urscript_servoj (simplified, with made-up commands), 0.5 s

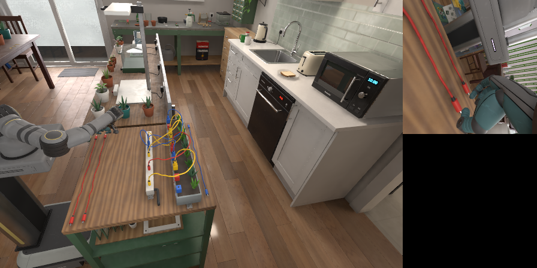R joints 40 98 84 97 -56 87 -131, 370 172 833, 2 40 -91, -100 4 0, 12, tips 14 22 90, 14 57 91, 6 36 62. Torso joints 562. Base. Camera 665 -833 1595, 22 75 -63, 97 -24 6
servoj([0.7000, 1.7140, 1.4596, 1.6898, -0.9726, 1.5232, -2.2892])
rq_move(217)
set_thumb([0.014, 0.022, 0.090])
set_index([0.014, 0.057, 0.091])
set_middle([0.006, 0.036, 0.062])
set_torso([0.562])
set_base([0.000, 0.000, 0.0000])

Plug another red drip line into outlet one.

servoj([0.6849, 1.7738, 1.4149, 1.6494, -1.0317, 1.4949, -2.3246])
